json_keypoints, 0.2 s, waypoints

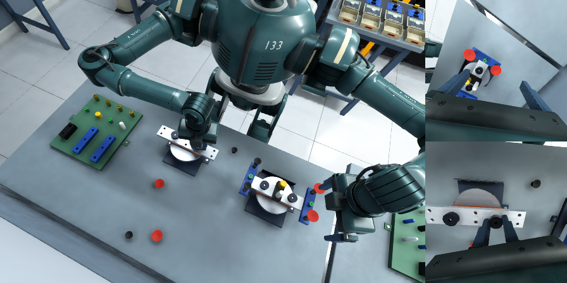R 342 -38 102, -1 1 -100, -30 95 2, 27. L 407 346 216, -1 1 -100, 94 33 -1, 110. Base. Camera 629 108 757, -44 -15 -89, -43 90 6
{"right": {"points": [343.2, -39.3, 221.5, 348.6, -60.2, 101.2, 334.7, -15.4, 101.9]}, "left": {"points": [408.7, 344.9, 335.8, 468.7, 367.3, 215.3, 346.2, 323.9, 216.3]}, "base": [0.0, 0.0, 0.000]}

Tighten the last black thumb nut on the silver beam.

{"right": {"points": [343.1, -38.8, 221.6, 338.1, -54.4, 101.5, 343.8, -19.5, 101.9]}, "left": {"points": [409.0, 344.1, 336.4, 469.0, 366.5, 216.0, 346.5, 323.1, 216.9]}, "base": [-0.6, -0.1, 0.000]}
